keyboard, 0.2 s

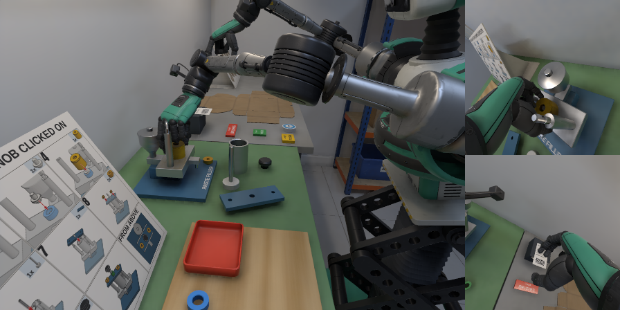R -30 151 927, 0 100 0, -96 0 27, 42, tips 15 18 124, 24 75 125, 6 76 125, -10 40 66, -22 39 59. L -144 316 668, 0 100 0, 63 0 78, 33, tips 15 -14 124, 15 -79 125, 6 -44 73, -10 -40 66, -21 -39 59. Base. Camera 422, 1 46 89, 100 -2 0

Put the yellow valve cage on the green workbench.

R> x1 L> f1 z2 thumb -1 11 1 index -1 -11 1 middle 0 0 3 ring -1 0 2 little 0 0 3
